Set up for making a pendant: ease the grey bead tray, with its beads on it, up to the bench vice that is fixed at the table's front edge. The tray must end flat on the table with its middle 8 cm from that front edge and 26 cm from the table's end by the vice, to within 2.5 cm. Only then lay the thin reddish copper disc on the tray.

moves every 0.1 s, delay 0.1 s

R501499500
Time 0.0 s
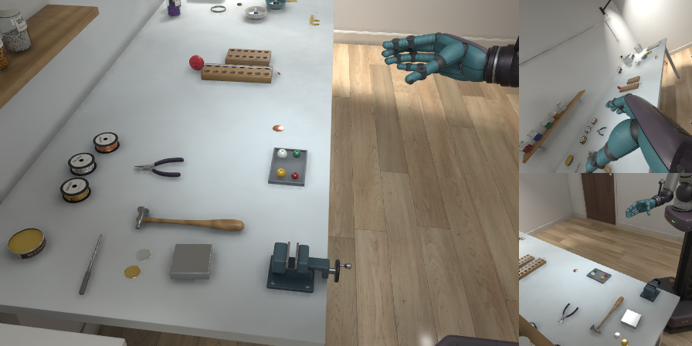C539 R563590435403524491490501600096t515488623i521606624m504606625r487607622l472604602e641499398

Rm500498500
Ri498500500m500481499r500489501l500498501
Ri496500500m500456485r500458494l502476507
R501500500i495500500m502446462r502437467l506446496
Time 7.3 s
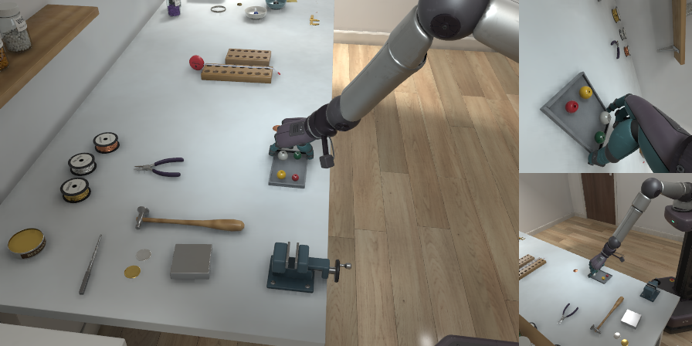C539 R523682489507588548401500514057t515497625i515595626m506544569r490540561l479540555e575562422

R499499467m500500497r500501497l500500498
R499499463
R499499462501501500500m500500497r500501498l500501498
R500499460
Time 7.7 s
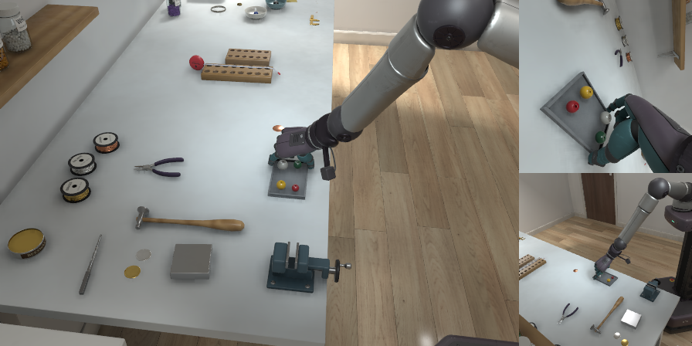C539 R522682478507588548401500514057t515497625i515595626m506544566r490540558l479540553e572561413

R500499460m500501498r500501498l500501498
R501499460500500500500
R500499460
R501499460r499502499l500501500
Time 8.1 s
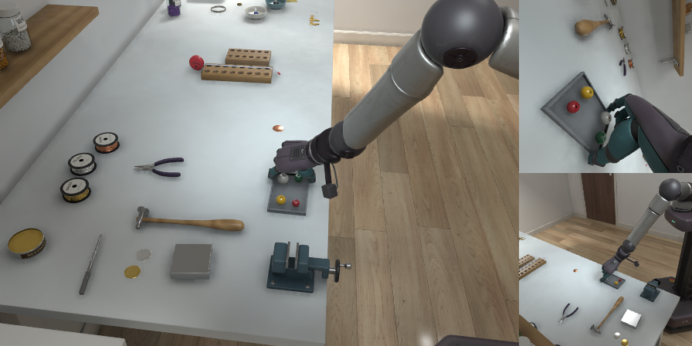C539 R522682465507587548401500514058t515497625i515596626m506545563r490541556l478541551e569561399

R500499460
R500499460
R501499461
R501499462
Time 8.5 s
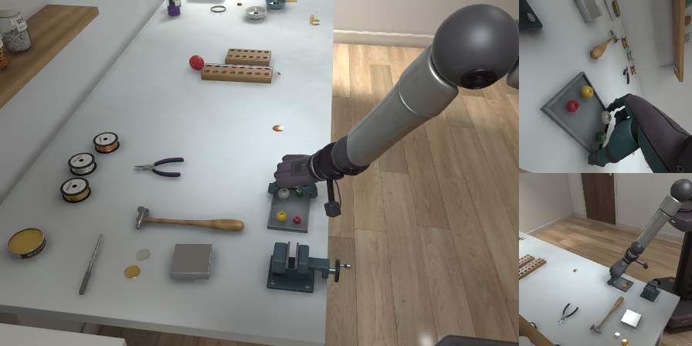C539 R522682452507587548401500514058t515497625i515595626m506545563r490543556l478542551e569561386

R501499465
R501499470
R501499475
R501500482
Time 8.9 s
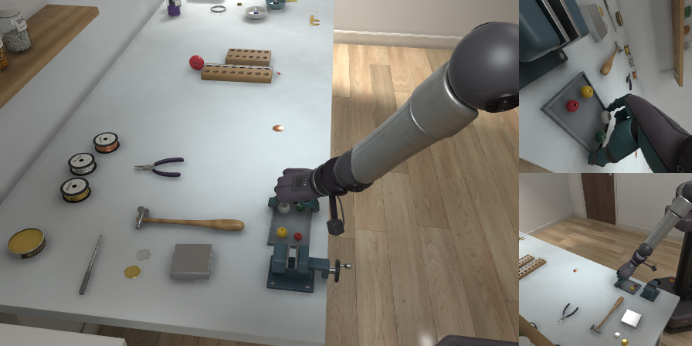C539 R522682440507587548401500514058t515497625i515595626m506545563r490543556l478542551e571562374

R501499489
R501499495
R501499497
hold
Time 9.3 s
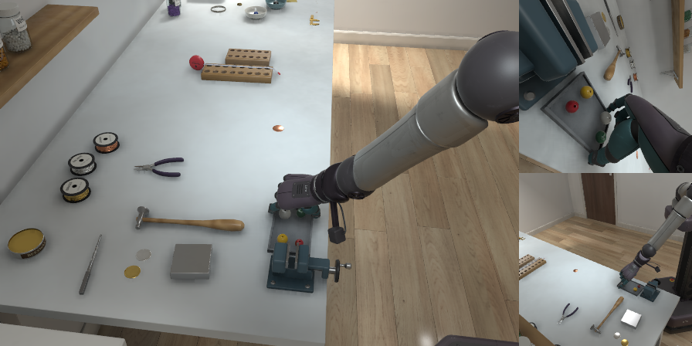C539 R522682437507587548401500514058t515497625i515595626m506545563r490543556l478542551e572562369

hold
hold
Rt500509501i500492501
R501498500t500503500i500497500
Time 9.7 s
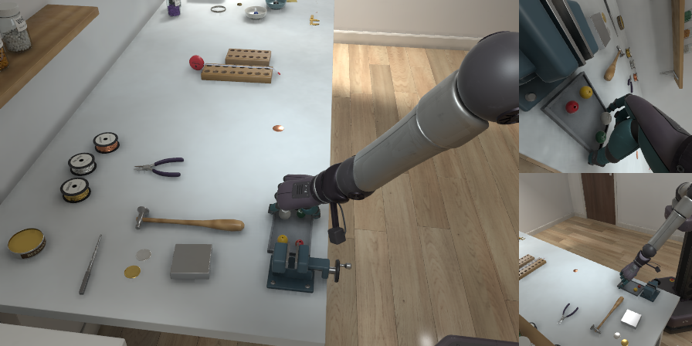C539 R522682436507587548401500514058t515497625i515595626m506545563r490543556l478542551e572562368

R501495500t500499500i500501500
R501491500t500497500i500503500
R501484501t500496500i500504500
R501477503m500499502r500499502l500499501
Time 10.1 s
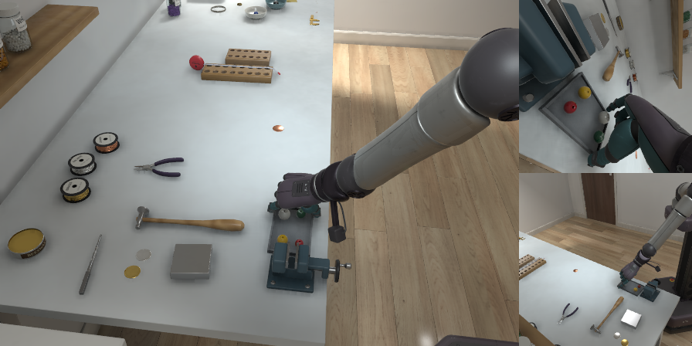C539 R522680436507587548401500514062t515495625i515599625m506545563r490543556l478542551e572561368

R501470508i500502500m500499506r500498504l501498503
R501469512t500499500m500498507r501497505l501498506
R500474515i500501500m500500506r500499506l500500504
R501482515m500500505l500500502
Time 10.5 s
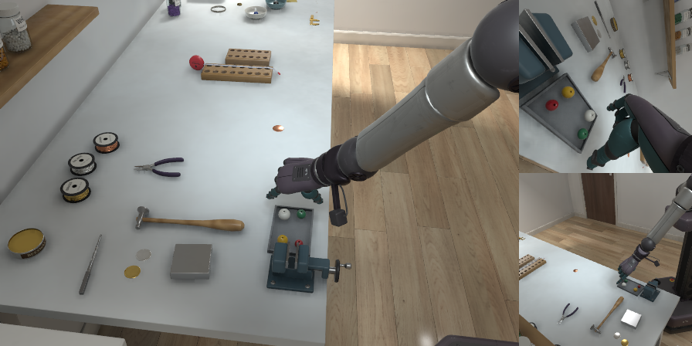C539 R521671439507587548401500514065t515492624i515600625m506543570r490540561l478540556e574553371

R501490512r500501503l500500502
Rm500500502r500500502
Rr500500502
Rl501500501
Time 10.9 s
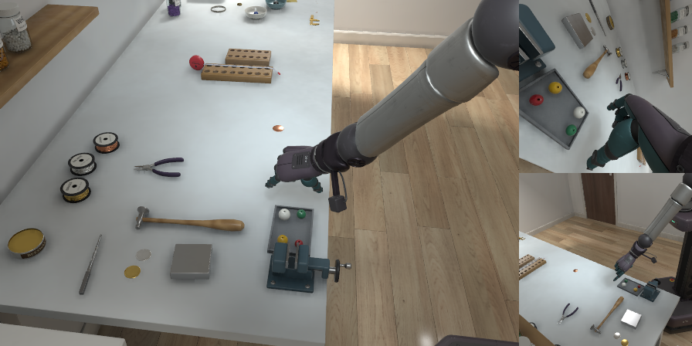C539 R521668443507587548401500514066t515492624i515602625m506543574r490541565l478540558e575549375

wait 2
R501499507t500511500i500488500l500499501
R500499516499501501500t500512500i500487499
R500499533497503502500t500510498i500489495
R499499548494505502500t500508493i501487482
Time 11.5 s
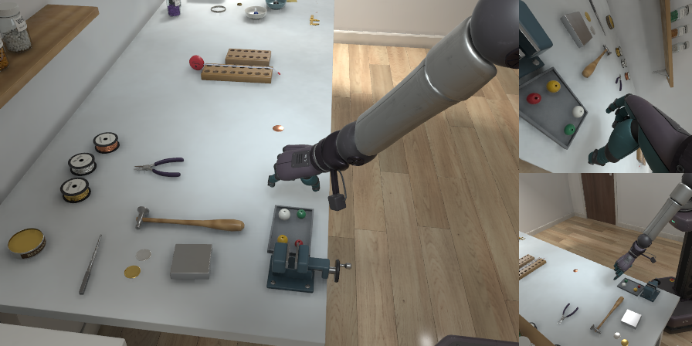C539 R521668445507587548401500514051t515501625i515591625m506543574r490541566l479539559e575549377

R498499560492507503500t501511485i501489484
R498499565491508504500t501510485i500498493
R498498567490509504500t500503491i500499497
R498499567490509504500t499500499i500500499
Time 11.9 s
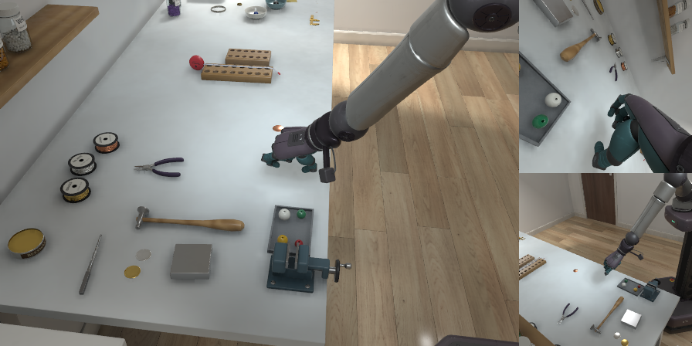C539 R520668462508591541402499521031t516514611i516578609m506543574r490541566l478539560e575547399

R498500568489510505500t499502501i500496498m500500499r500500499l500500499
R498502568488510505500t500502498i500499499m500500501r500499500l501500500
R498502569488511506500t501504498i501497499m500500499r500500499l501500499
R499504569487511506500t500499500i500499500m500500501r500500501l500500501
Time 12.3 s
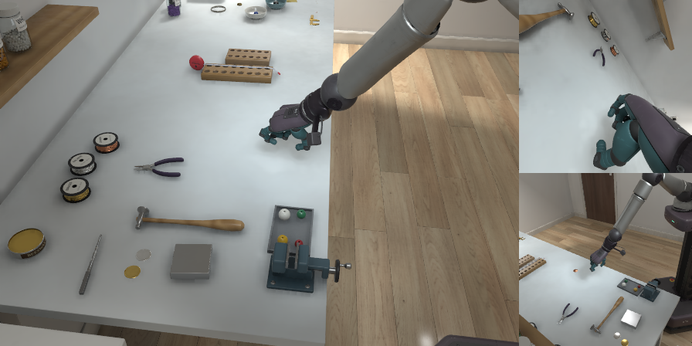C539 R519669483507596528405498532028t515516609i516576607m506543574r490540565l479539559e582549428

R499506569487512506500t500501501i500497500m500500499r500500499l500500499
R499510568487512506500t500500499i499502501m500500501r500500501l500500501
R499515566488511506500i500502500
R500521561488511506500
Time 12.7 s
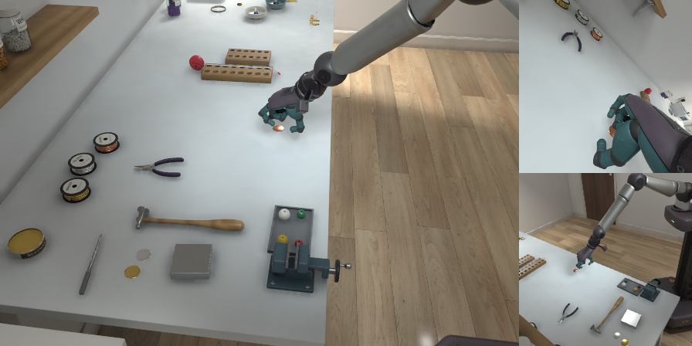C539 R518672506504599513411498545026t516517608i516574607m506543574r490540565l479539559e595560452

R501526549491508505500
R502528535494506503500
R502522519
R501514508
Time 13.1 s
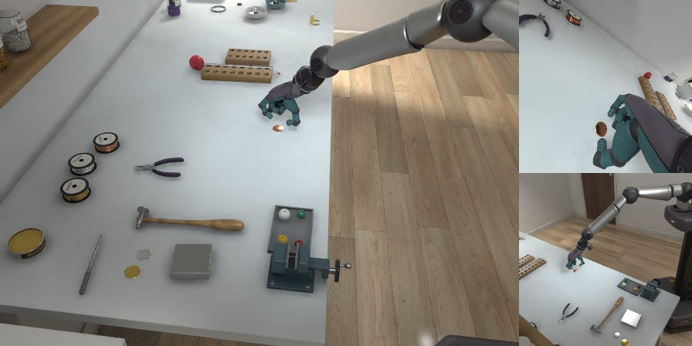C539 R517680523500600501416500554027t516517607i516576607m506543574r490540566l479539560e601583462

R501507502
hold
hold
hold
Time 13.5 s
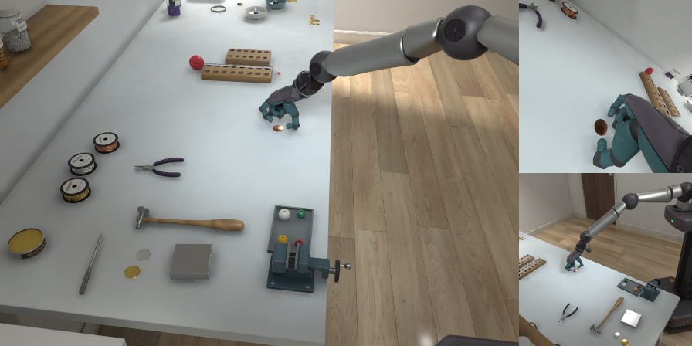C539 R517684525500600500416500555027t516517607i516576607m506543574r490540566l479539560e601589461

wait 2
R499502499
R499505499
R499507499
R500506499
